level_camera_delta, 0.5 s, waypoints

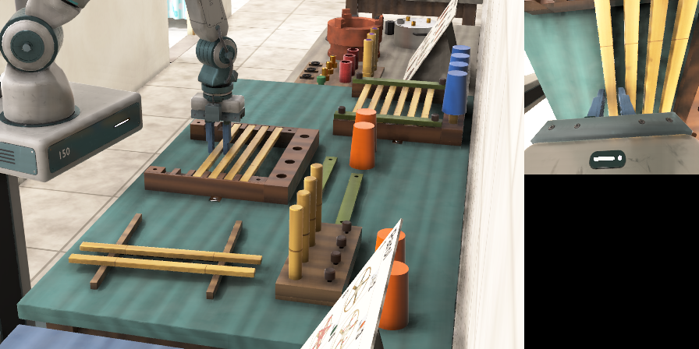R -97 721 1827, 0 100 0, 97 0 -24, 24. Base. Camera 1542, 0 40 92, 100 0 0

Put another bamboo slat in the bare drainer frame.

R492459440500522500500 B500500500
